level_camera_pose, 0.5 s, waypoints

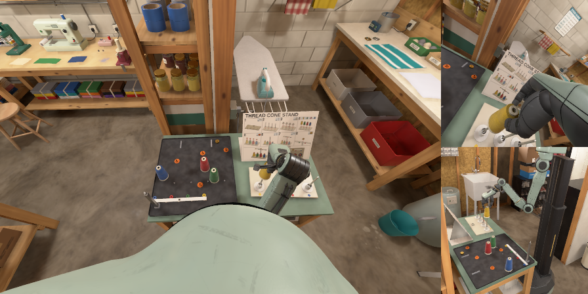R 215 664 381, 1 100 6, 18 -6 98, 19, tips 19 29 148, 21 81 150, 8 54 76, -14 51 67. Base. Head 12 54. Camera 1747, 0 81 58, 100 0 0
R554666345501600506518494598019t500500500i500500500m500500500r500500500 B500500500 E500500

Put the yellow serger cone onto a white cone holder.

R554684345501600506518494598004t502519495i502482495
